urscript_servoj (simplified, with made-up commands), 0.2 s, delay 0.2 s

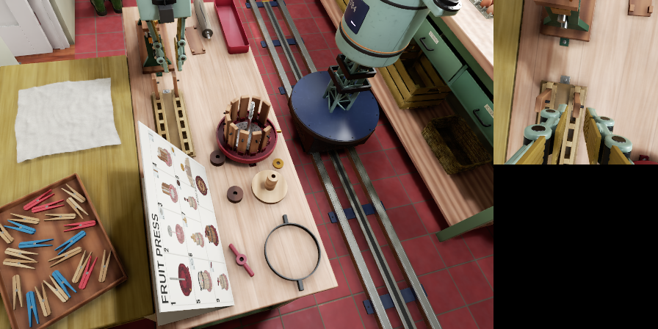R joints -16 50 90 1 40 104, 856 237 162, -1 1 -100, -100 -1 1, 24. Torso joints 143. Camera 889 945 816, -21 -45 -87, -96 25 11
servoj([-0.2761, 0.8756, 1.5766, 0.0140, 0.6968, 1.8235])
rq_move(220)
set_torso([0.143])

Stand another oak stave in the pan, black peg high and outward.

servoj([-0.2791, 0.8775, 1.5836, 0.0021, 0.6815, 1.8448])
